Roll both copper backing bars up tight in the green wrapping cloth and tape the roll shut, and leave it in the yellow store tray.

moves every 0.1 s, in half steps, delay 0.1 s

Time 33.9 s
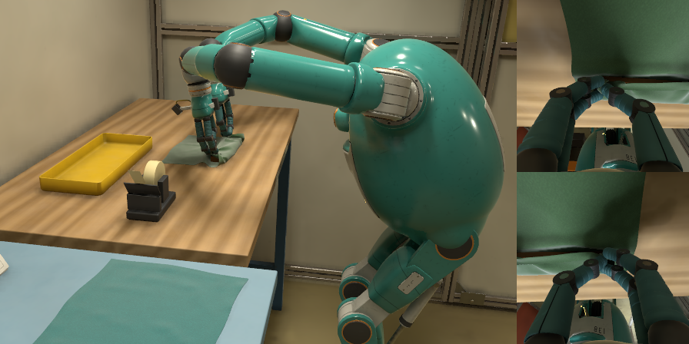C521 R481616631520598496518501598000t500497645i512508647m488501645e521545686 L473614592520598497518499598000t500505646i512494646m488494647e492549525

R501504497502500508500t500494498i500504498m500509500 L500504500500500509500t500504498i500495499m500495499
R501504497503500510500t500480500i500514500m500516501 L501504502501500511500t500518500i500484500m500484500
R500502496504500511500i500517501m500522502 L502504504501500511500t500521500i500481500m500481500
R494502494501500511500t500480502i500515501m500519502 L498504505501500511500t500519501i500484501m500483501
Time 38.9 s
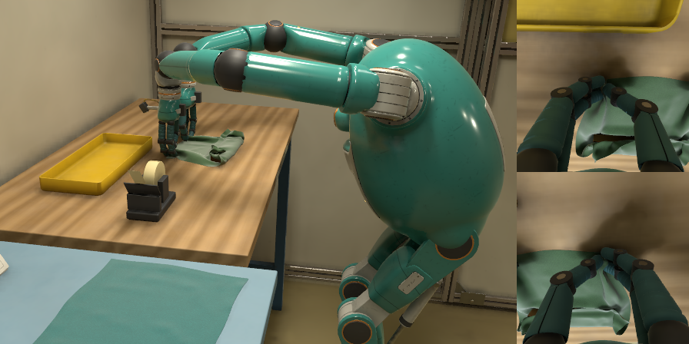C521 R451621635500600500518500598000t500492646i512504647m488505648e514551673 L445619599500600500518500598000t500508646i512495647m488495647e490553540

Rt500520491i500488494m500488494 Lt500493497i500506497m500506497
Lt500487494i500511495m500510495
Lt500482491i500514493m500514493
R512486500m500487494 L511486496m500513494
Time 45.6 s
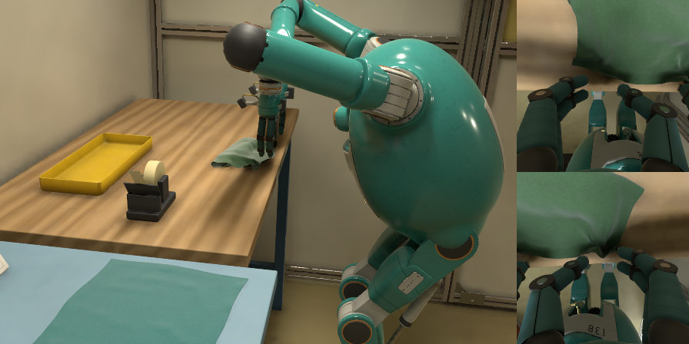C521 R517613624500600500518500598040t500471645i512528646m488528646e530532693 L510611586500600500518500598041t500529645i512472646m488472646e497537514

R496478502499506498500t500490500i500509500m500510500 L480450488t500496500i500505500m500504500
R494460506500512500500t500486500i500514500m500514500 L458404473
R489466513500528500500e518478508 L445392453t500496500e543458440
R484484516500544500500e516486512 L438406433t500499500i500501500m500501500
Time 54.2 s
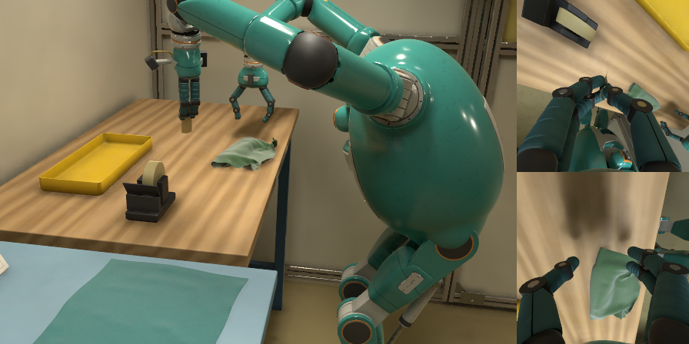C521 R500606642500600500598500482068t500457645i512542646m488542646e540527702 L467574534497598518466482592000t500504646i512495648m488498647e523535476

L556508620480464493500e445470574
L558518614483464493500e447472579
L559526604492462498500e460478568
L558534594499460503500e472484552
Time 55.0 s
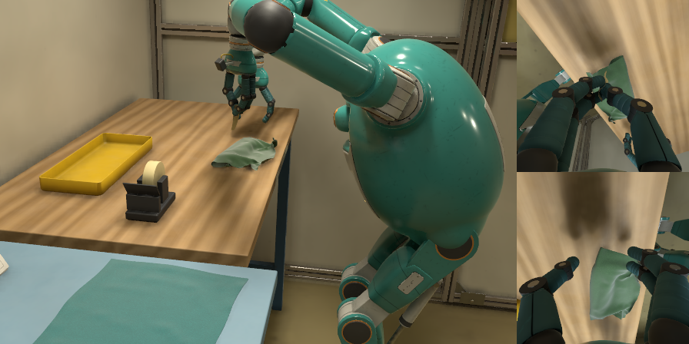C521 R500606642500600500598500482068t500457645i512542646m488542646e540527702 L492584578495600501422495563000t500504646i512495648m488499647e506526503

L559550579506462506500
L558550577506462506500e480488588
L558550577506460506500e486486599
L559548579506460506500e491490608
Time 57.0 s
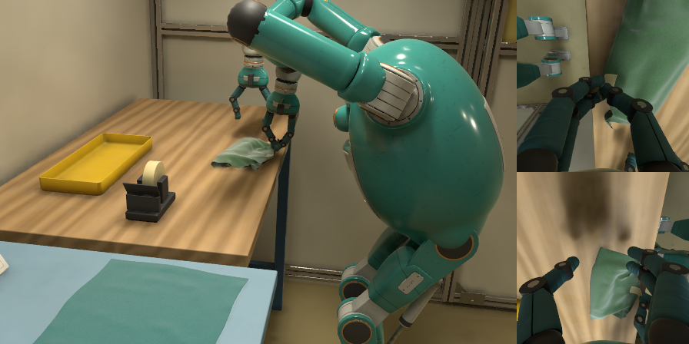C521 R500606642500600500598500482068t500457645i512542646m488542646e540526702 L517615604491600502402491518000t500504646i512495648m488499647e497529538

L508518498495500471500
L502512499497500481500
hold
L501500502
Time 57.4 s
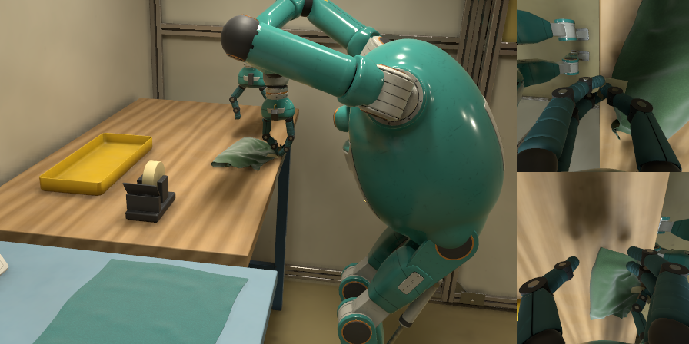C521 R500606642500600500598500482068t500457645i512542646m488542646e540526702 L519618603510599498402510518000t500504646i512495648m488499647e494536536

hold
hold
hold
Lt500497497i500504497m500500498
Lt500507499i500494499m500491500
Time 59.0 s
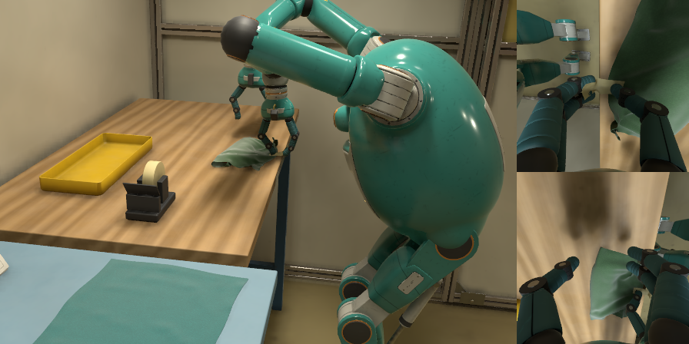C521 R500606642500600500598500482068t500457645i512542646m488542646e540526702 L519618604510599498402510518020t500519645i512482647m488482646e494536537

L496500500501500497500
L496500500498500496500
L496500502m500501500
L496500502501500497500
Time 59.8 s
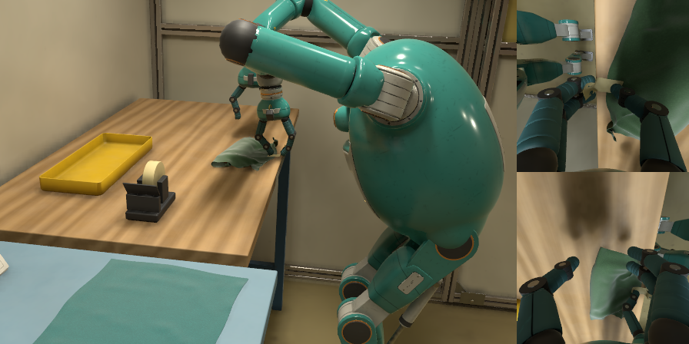C521 R500606642500600500598500482068t500457645i512542646m488542646e540526702 L517619604514599497403514518020t500519645i512482647m488482646e494538536

L500506500
hold
hold
L504504500t500511501i500490500m500491500
L506504499t500519500i500483499m500486500
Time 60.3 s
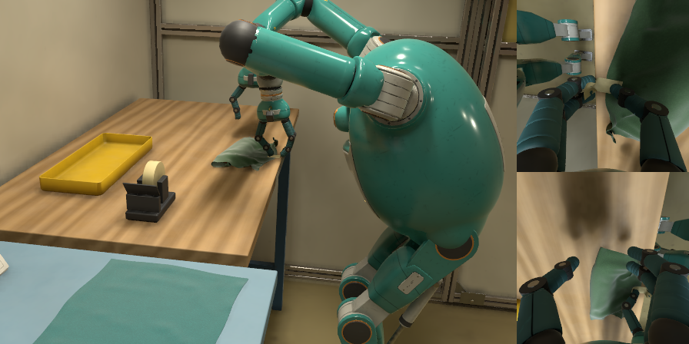C521 R500606642500600500598500482068t500457645i512542646m488542646e540526702 L517619604513599498403514518020t500519645i512482647m488482646e493538536

L508504498t500521500
L506504499t500519501m500491500
L504504500t500515501i500497500m500496500e502494504
L506504499t500512501i500501500m500499500
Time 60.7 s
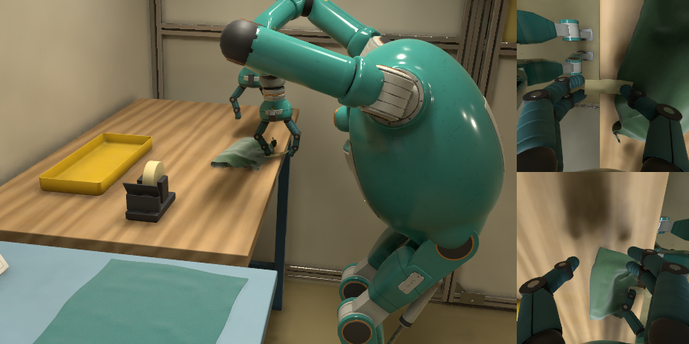C521 R500606642500600500598500482068t500457645i512542646m488542646e540526702 L519619604513599498403513518050t500534644i512466646m488468647e494538536

L505504497t500501501m500503500
L505504497t500490500i500506500m500507499
L505504497t500496501i500501500m500499500
L508504498t500499501m500501500
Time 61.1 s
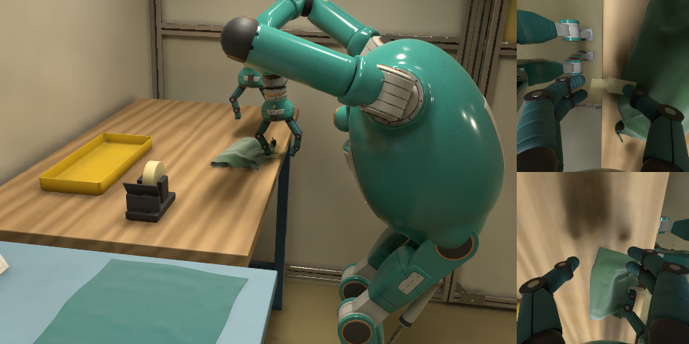C521 R500606642500600500598500482068t500457645i512542646m488542646e540526702 L520619603513599498403513518047t500534645i512469646m488471646e494537537

Lt500500501m500496501
hold
L500496500m500498500
L496488500
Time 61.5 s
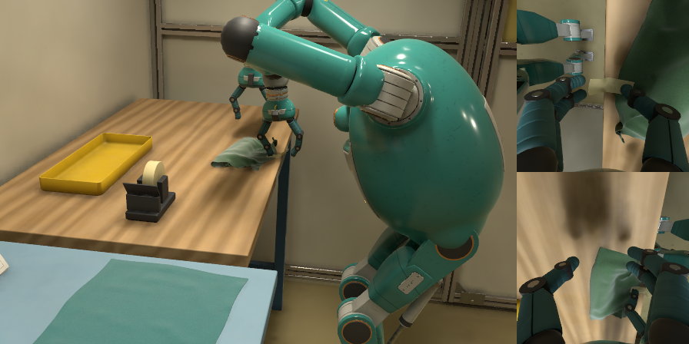C521 R500606642500600500598500482068t500457645i512542646m488542646e540526702 L521619603513599498403513518048t500533645i512468646m488468647e494536537

L488490502
L483498502
L485510501
L494516501
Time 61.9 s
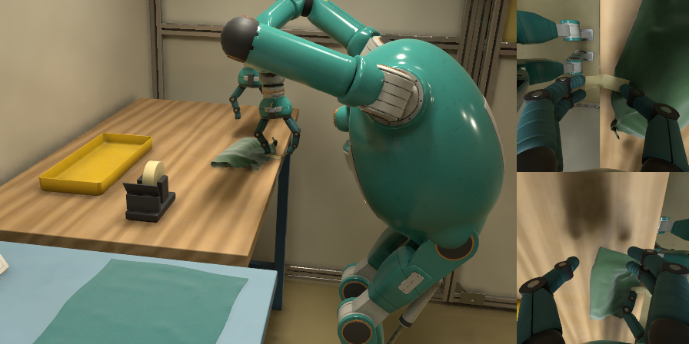C521 R500606642500600500598500482068t500457645i512542646m488542646e540526702 L518617604514599497403514518048t500533646i512468646m488468647e494536536

hold
Lt500501500
hold
hold
R492504477500506500500t500502500i500499500m500498500 L497472499t500508500i500494500m500494500
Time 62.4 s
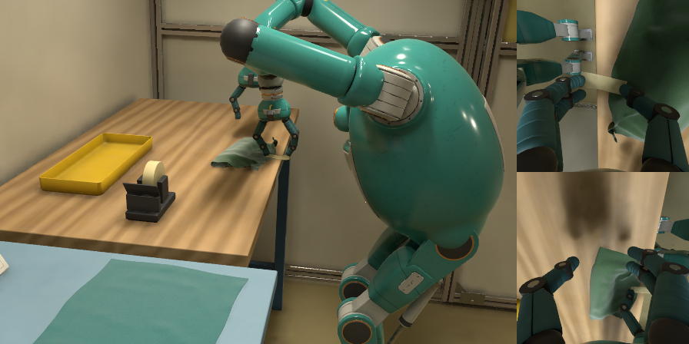C521 R500606642500600500598500482068t500457645i512542646m488542646e540526702 L518619604513599498403513518047t500532645i512468646m488468647e494537536

R485508451500512500500t500509499i500494500m500494500 L487444498t500510500
R481510440500512500500t500502500i500498500m500498500 L458450494500504504500t500507500
R482510442500512500500t500509499i500492500m500493500 L431474486502510508500t500502500
R480510443498512501500t500498500i500499500m500500501 L418490483503512510500t500499500
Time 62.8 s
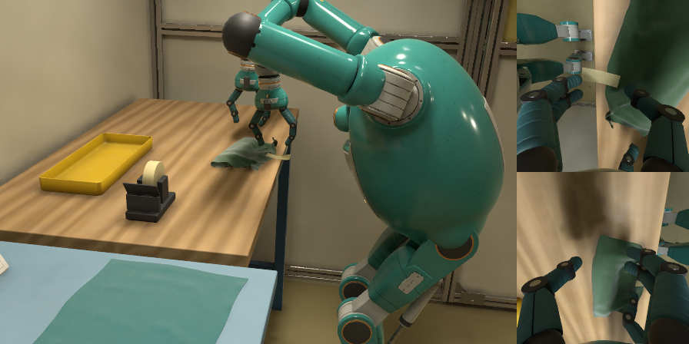C521 R497608634500600500597500476059t500463645i512539646m488538646e534527695 L514611603512599498403512519060t500540645i512463646m488463647e495534533

R482512446498512501500e471498452 L413496484501512511500
R488522457500510500500t500496501m500502500 L413498484501512511500
R492532473500506500500 L416500484501512511500
R496538489 L432514487503510510500e499508489
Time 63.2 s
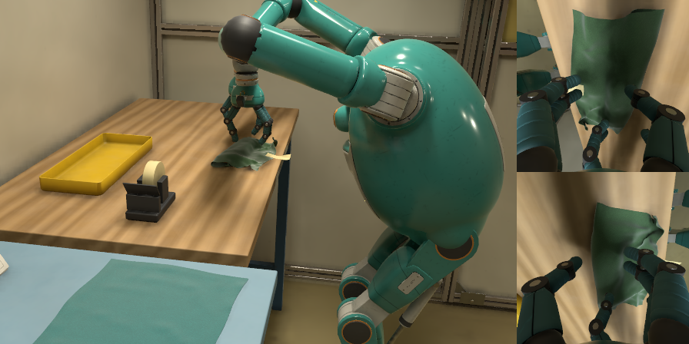C521 R493611623500600500595500468059t500461645i512537646m488538647e527527685 L495609600505600499404505528060t500540645i512462646m488462647e495536528

R498538496 L450530491502508508500
R500530500 L473540497
R500522500 L492542498
R500516500 L500534500
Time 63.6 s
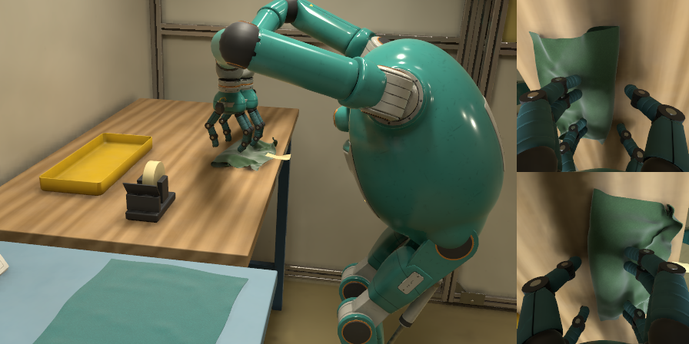C521 R493618622500600500594500467060t500461646i512537646m488538647e524531683 L484615598501600500406501534060t500540645i512462646m488462647e494539526

R500514500 L502526499
R500510500 L500516500
hold
Li500499501
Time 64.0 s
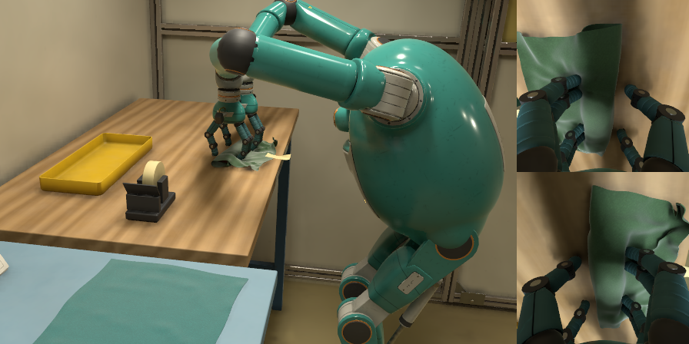C521 R493621622500600500594500467060t500461646i512537646m488538646e523532683 L484620598500600500406500533060t500540645i512462646m488462646e493542527

Ri500501501
Rt500504500i500496501m500496500 Lt500496500i500504501m500504500
R503502501t500505499m500495500 L504504500t500495500m500505500
R504502500t500505500i500495500 L506502499i500505500
R504502500t500505500i500495500m500495500 L504502500t500495500i500505500m500505500
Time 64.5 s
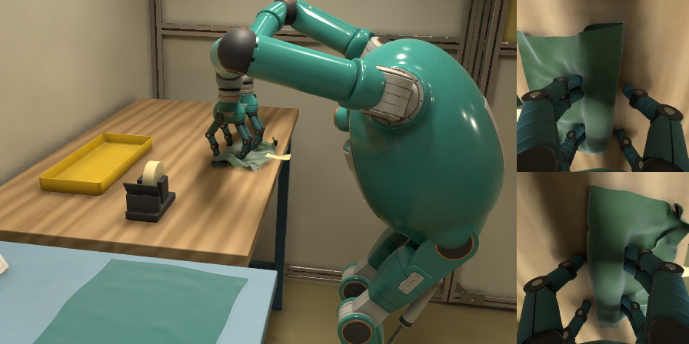C521 R493621621500600500594500467054t500464645i512535647m488535647e523532683 L485620598501600500406501533054t500536645i512465646m488465646e493542527

R504502500t500505500i500495500m500495500 L504502500t500495500i500505500m500505500
R503502501t500505500i500495500m500495500
Rt500505500i500495500m500495500 Lt500495500i500504500m500504500
Rt500505500i500495500m500495500 Lt500496500i500504500m500504500
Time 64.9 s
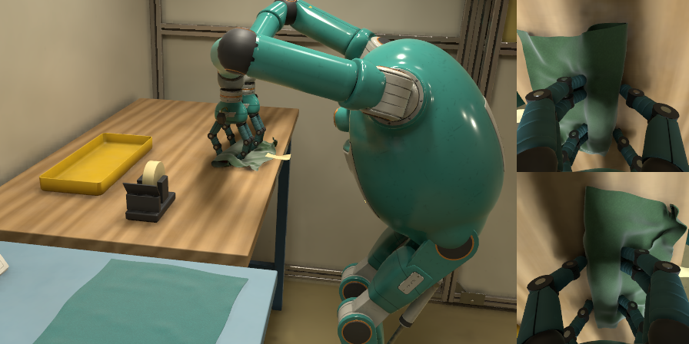C521 R494621621500600500594500467045t500469645i512531647m488531647e523532683 L485620598500600500406501534045t500531645i512470646m488469646e493541526

Rt500505500i500495500m500495500 Lt500495500i500504500m500504500
Rt500505500i500495500m500495500 Li500504500m500504500
Rt500503500i500495500m500494500 Lt500495500i500504500m500505500
Rt500500499i500494500 Lt500499500i500505500
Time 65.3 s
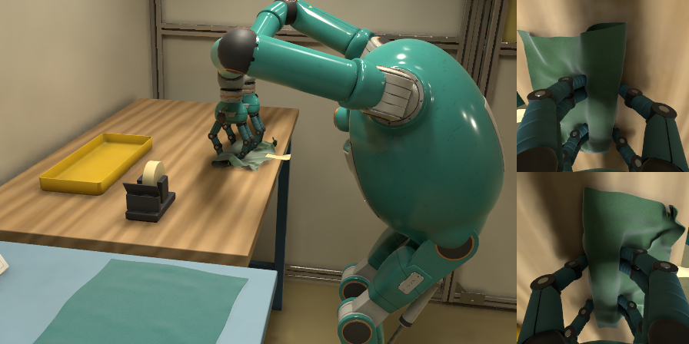C521 R494621621500600500594500467041t500472646i512529647m488529647e523532683 L485620598500600500406500534042t500530646i512471646m488470646e493541526

R498504501500502500500m500494500
Ri500494499m500498499 Lt500494498i500503499m500503499
Rt500501500i500494499m500499499 Lt500484495i500510497m500510497
R496504502t500500501i500494499 Lt500475491i500516495m500517495
Rt500505499i500495499m500494499 Lt500473490i500519495m500519495
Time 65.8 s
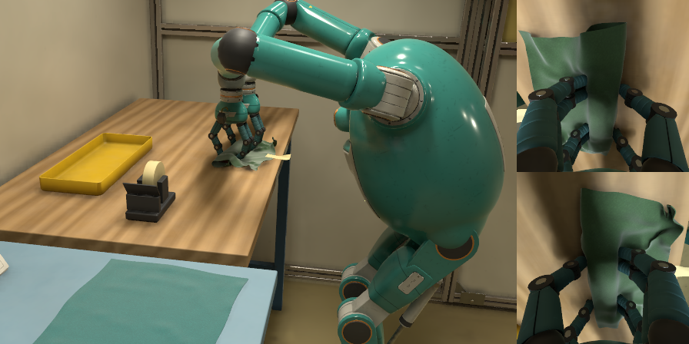C521 R494621621501600500594499466041t500470645i512527647m488528647e523532683 L485620598500600500406500534040t500530646i512472646m488472646e493541526

Rt500515496i500488497m500487497
Rt500524491i500481494m500480494
Rt500525490i500479493m500478493
R496500502t500525491 L498498501
R495488503 L496488502
R489472504 L490474503
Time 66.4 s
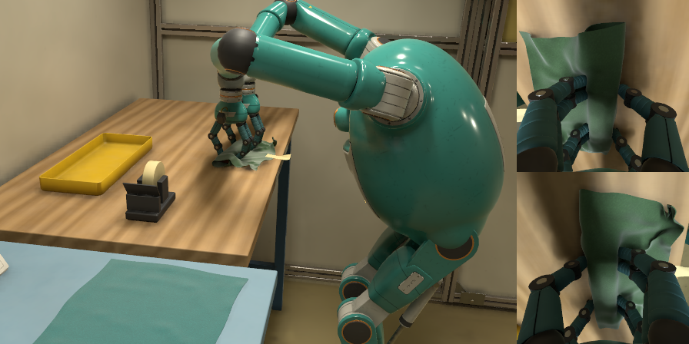C521 R494621621501600500594499466039t500471645i512527647m488527647e523532683 L485619598501600500406501533039t500528645i512472646m488473646e493541526

R472456506501498502500 L477460504501498502500
R456450508501494502500 L462452505501496502500
R442448511500494500500 L447446508500494500500
R434448513500494500500 L440446508498494501500
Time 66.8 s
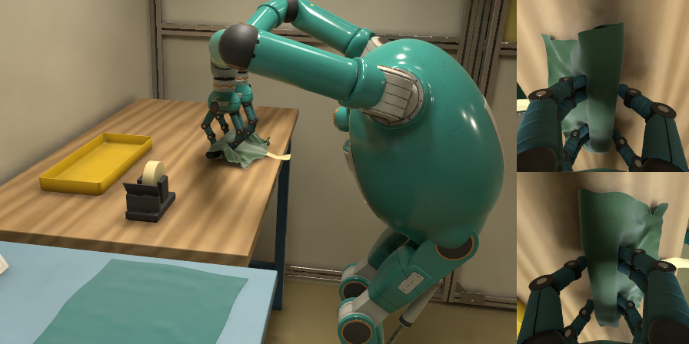C521 R487613623500600500595500469039t500471645i512527647m488527647e524530683 L479611599500600500405500531039t500528645i512472646m488472646e494539527

R433448514500494500500 L439448509498492501500
R434450513500492500500 L439450509500492500500
R433452514500492500500 L437452510500492500500
R430454513500494500500 L437454510499492503500
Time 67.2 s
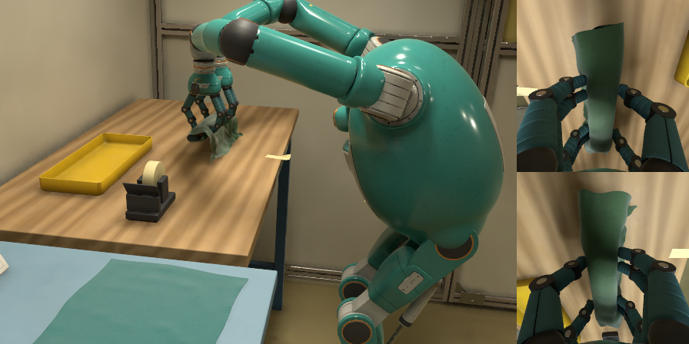C521 R473602625501600499597499474039t500471645i512527647m488527647e523530680 L466601601501600500403501526039t500528645i512472646m488472646e494537531

R428456514501494502500 L434456509499492503500m500519494
R428456514501492502500 L432456510499492503500
R428456514501492502500 L432456510498492501500
R436460512501494502500 L439460509498494501500
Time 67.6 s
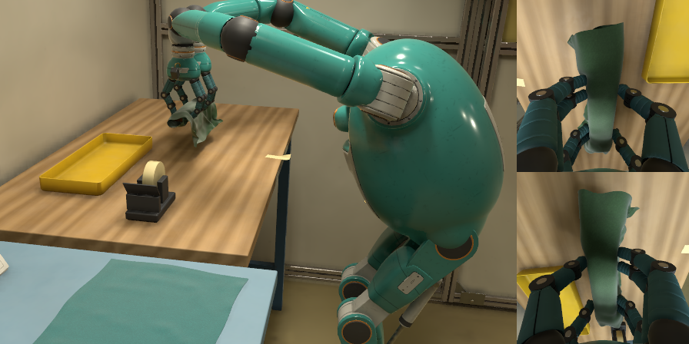C521 R457593628501600499598499480039t500471645i512527647m488527647e519532672 L452592604501600500402501521039t500528645i512472647m488472646e494537541

R462476509 L463474504501496502500
hold
hold
hold
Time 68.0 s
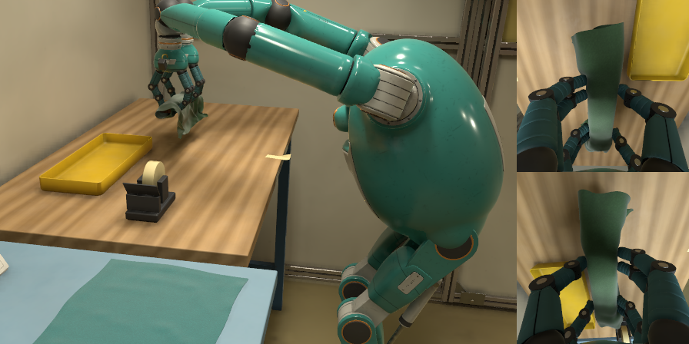C521 R450589629500600499598500482039t500471645i512527647m488527647e516534665 L446588605501600500402501518039t500528645i512472647m488472646e495537549

hold
hold
hold
hold
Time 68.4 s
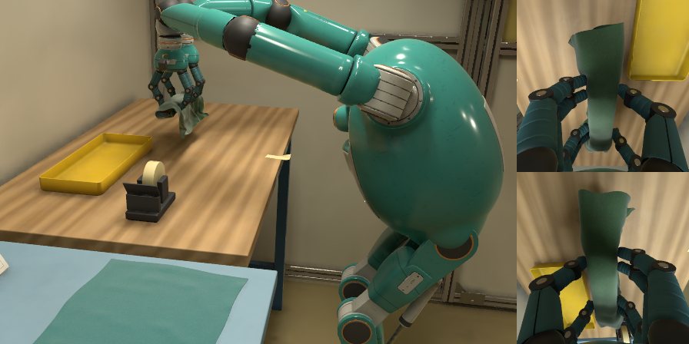C521 R450589629500600499598500482039t500471645i512527647m488527647e516534665 L446588605501600500402501518039t500528645i512472647m488472646e495537549

hold
hold
hold
hold
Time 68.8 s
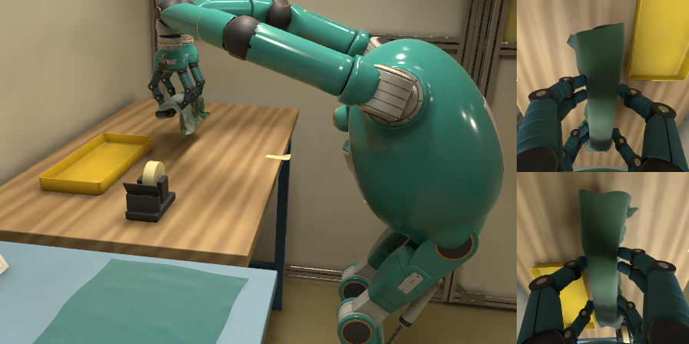C521 R450589629500600499598500482039t500471645i512527647m488527647e516534665 L446588605501600500402500518039t500528645i512472647m488472646e495537549

hold
hold
hold
hold
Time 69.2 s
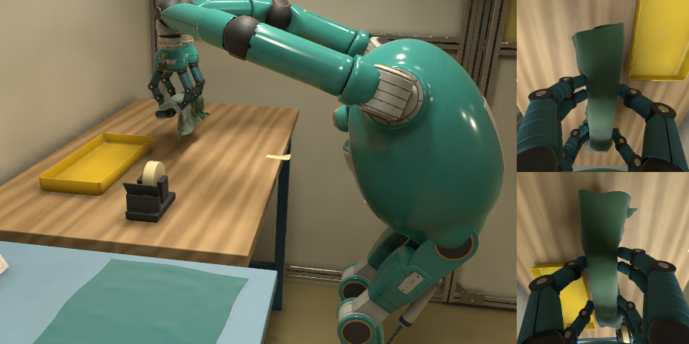C521 R450589629500600499598500482039t500471645i512527647m488527647e516534665 L446588605501600500402500518039t500528645i512472647m488472646e495537549

hold
hold
hold
hold
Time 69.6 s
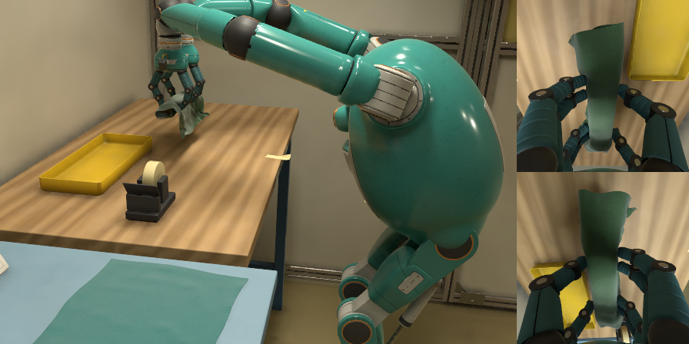C521 R450589629500600499598500482039t500471645i512527647m488527647e516534665 L446588605501600500402500518039t500528645i512472647m488472646e495537549

hold
hold
hold
hold
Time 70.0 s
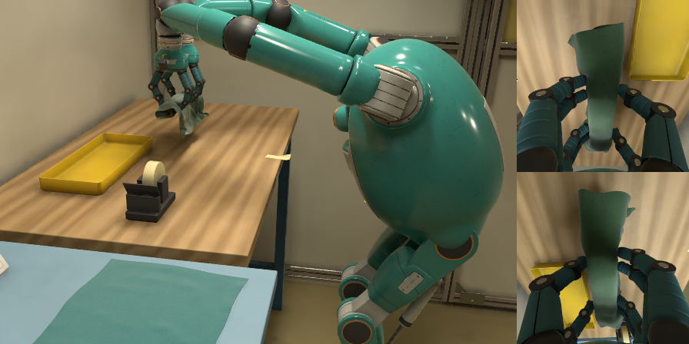C521 R450589629500600499598500482039t500471645i512527647m488527647e516534665 L446588605501600500402500518039t500528645i512472647m488472646e495537549

hold
hold
hold
hold
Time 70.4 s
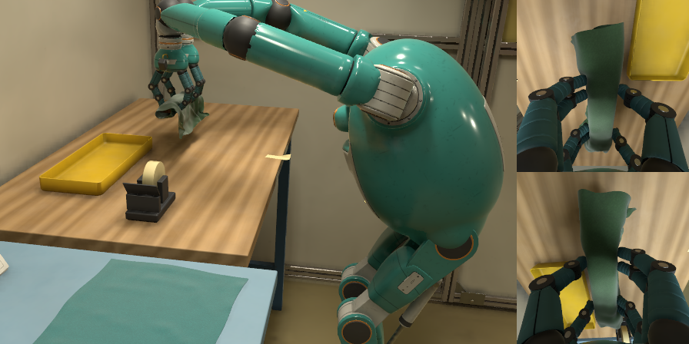C521 R450589629500600499598500482039t500471645i512527647m488527647e516534665 L446588605501600500402500518039t500528645i512472647m488472646e495537549

hold
hold
hold
hold
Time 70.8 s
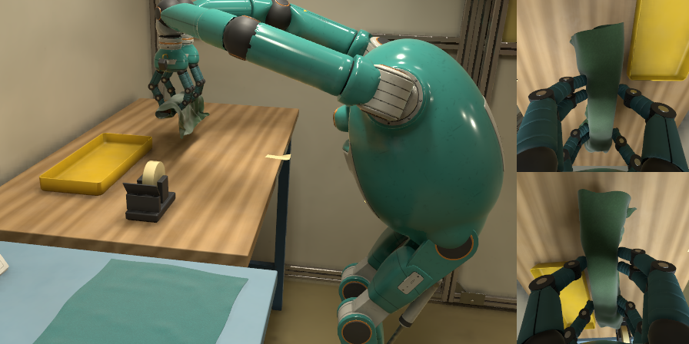C521 R450589629500600499598500482039t500471645i512527647m488527647e516534665 L446588605501600500402500518039t500528645i512472647m488472646e495537549

hold
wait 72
R537500496e514478529 L536502491
R571506488e528464555 L572506486e501472431
R590506485 L591506482e507468425
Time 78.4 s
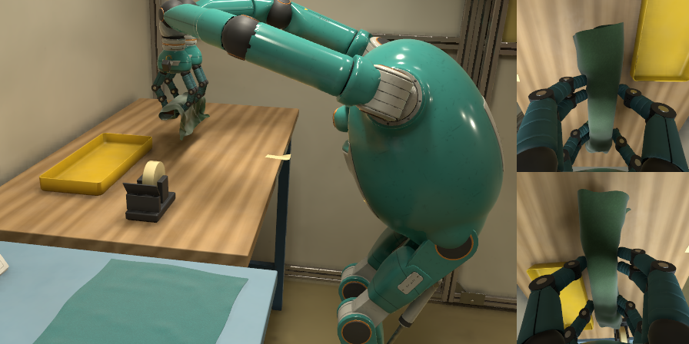C521 R455591629500600500598500482039t500471645i512527647m488527647e517533667 L450589604500600500402500518039t500528645i512472647m488472646e495537546

R591504487500500500500 L592506484
R591506487 L592512484
R586506487 L587510484
R582508487 L583510484
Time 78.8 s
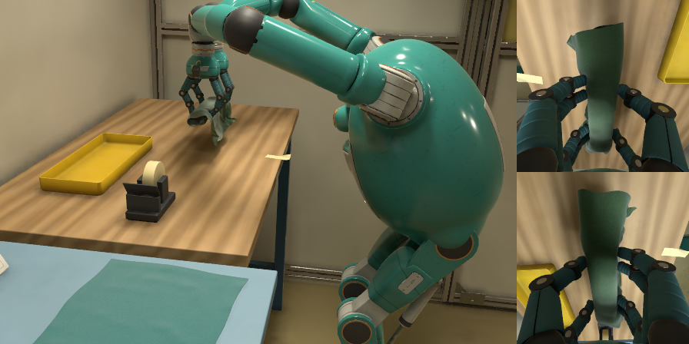C521 R475593625500600500598500482039t500471645i512527647m488527647e525525680 L471592600499600500402499518039t500528645i512472647m488473646e496531530

R576510488 L576510486
R563510490 L564512488
R553512492e513488511 L553512489
R544516492e511488508 L545516491
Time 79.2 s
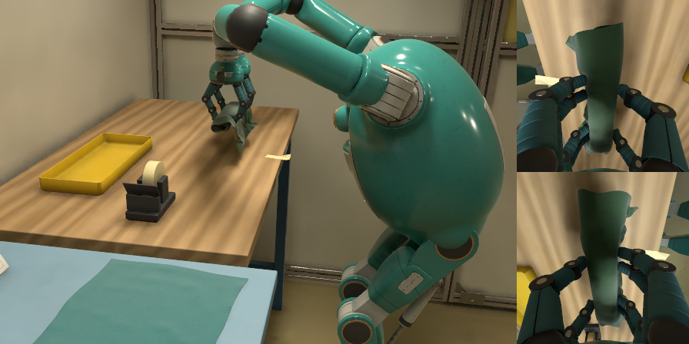C521 R488595623500600500598500482039t500471645i512527647m488527647e528524684 L483594598499600500402499518039t500528645i512472647m488473646e497529525

R536520494 L537520493
R515528499 L517530498
R492534502 L494534501
R473536505 L474536503e490520508
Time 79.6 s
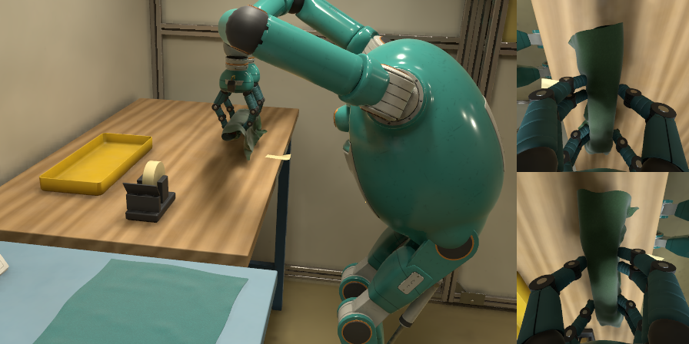C521 R492602622500600500598500482039t500471645i512527647m488527647e528524685 L488601597500600500402500518039t500528645i512472647m488473646e497532524

R463532507 L463532504e492516514
R459530509 L460530506
R456528508 L458530507
R455530509 L455530506
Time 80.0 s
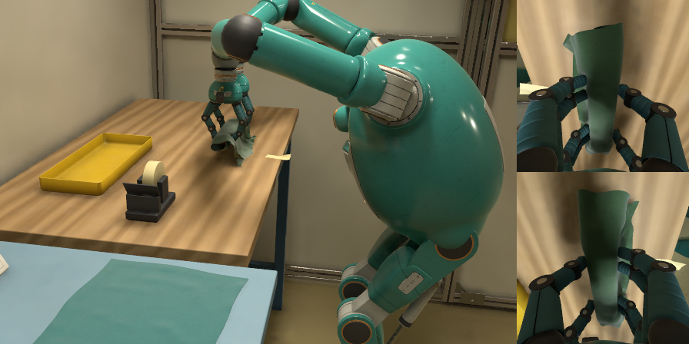C521 R485608623501600500598499482039t500471645i512527647m488527647e525529683 L480607599500600500402500518039t500528645i512472647m488473646e495535526

R455530509 L454530507
R455530509 L455530506
R456528508 L457530505
R465522508 L466524505
